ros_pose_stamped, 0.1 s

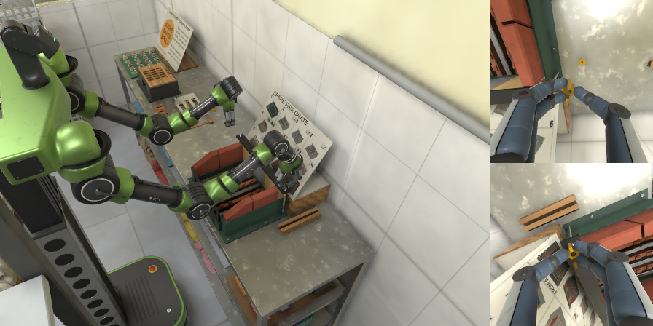R 725 -250 201, -5 1 -100, -95 30 5, 8, tips 0 -13 144, 12 12 145, -12 13 146. L 692 197 211, -1 -4 -100, 20 98 -4, 8, tips 0 12 143, 12 -14 145, -12 -13 145. Base. Camera 130 -973 1247, 34 61 -71, 88 -48 1
right_pose: {position: {x: 0.7249, y: -0.2505, z: 0.2014}, orientation: {x: 0.593, y: -0.805, z: -0.019, w: 0.015}}
right_gripper: {position: 0.0078}
right_thumb: {thumb_x: 0.0000, thumb_y: -0.0125, thumb_z: 0.1439}
right_index: {index_x: 0.0115, index_y: 0.0118, index_z: 0.1451}
right_middle: {middle_x: -0.0115, middle_y: 0.0128, middle_z: 0.1457}
left_pose: {position: {x: 0.6922, y: 0.1972, z: 0.2110}, orientation: {x: -0.098, y: -0.995, z: 0.022, w: 0.004}}
left_gripper: {position: 0.0077}
left_thumb: {thumb_x: 0.0000, thumb_y: 0.0116, thumb_z: 0.1427}
left_index: {index_x: 0.0115, index_y: -0.0137, index_z: 0.1452}
left_middle: {middle_x: -0.0115, middle_y: -0.0127, middle_z: 0.1446}
base: {forward: 0.0000, left: 0.0000, turn_left: 0.000}

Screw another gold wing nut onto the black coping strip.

right_pose: {position: {x: 0.7245, y: -0.2506, z: 0.2016}, orientation: {x: 0.593, y: -0.805, z: -0.019, w: 0.015}}
right_gripper: {position: 0.0000}
right_thumb: {thumb_x: 0.0000, thumb_y: -0.0069, thumb_z: 0.1417}
right_index: {index_x: 0.0115, index_y: 0.0075, index_z: 0.1431}
right_middle: {middle_x: -0.0115, middle_y: 0.0059, middle_z: 0.1429}
left_pose: {position: {x: 0.7169, y: 0.1443, z: 0.2121}, orientation: {x: -0.055, y: -0.998, z: 0.023, w: 0.000}}
left_gripper: {position: 0.0000}
left_thumb: {thumb_x: 0.0000, thumb_y: 0.0039, thumb_z: 0.1397}
left_index: {index_x: 0.0115, index_y: -0.0058, index_z: 0.1422}
left_middle: {middle_x: -0.0115, middle_y: -0.0069, middle_z: 0.1426}
